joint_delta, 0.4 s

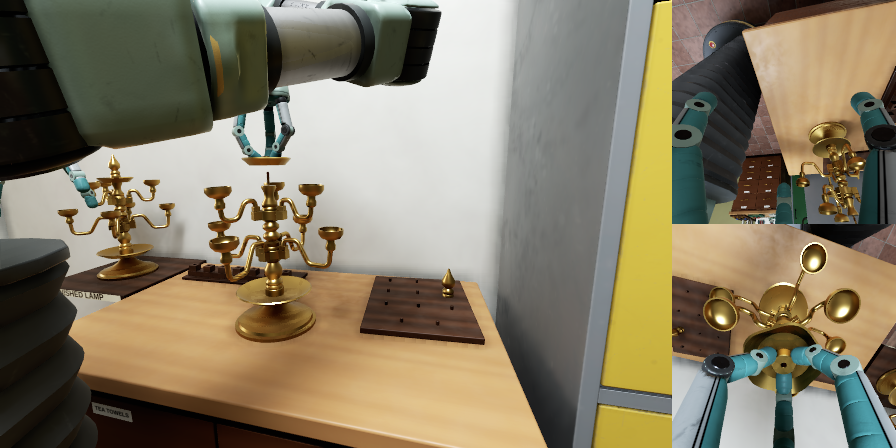R joints 111 50 -81 101 -128 144 119, 456 -286 1220, 0 1 -100, 51 86 1, 18, tips 0 -17 146, 14 8 145, -15 9 145. L joints 89 30 -64 106 -117 125 40, 429 73 1153, -14 -28 -95, 99 4 -15, 142, tips 0 82 147, 71 -41 147, -71 -41 147. Torso joints 430. Base. Camera -133 -395 1198, 98 -2 -18, -3 -100 -2

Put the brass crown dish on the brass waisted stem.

R496499498502497502510485t500516492i480489487m520488487 B500500500
